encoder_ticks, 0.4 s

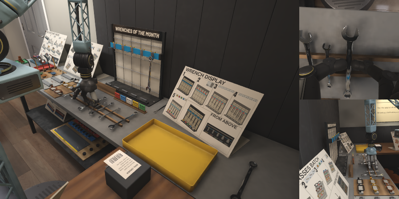R joints 1 46 -3 139 -27 -5 -58, 455 -27 866, 0 0 -100, 14 99 0, 7, tips 0 -17 157, 30 124 157, 0 14 159, -30 121 160. Torso joints 652. Camera -171 -827 1437, 75 46 -48, 53 -84 3
2060,2574,2013,3624,1738,1987,1387,7,0,-17,157,30,124,157,0,14,159,-30,121,160,652

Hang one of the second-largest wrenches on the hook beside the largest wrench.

2060,2576,2012,3624,1739,1985,1387,0,0,-15,156,30,120,160,0,9,157,-30,121,160,652
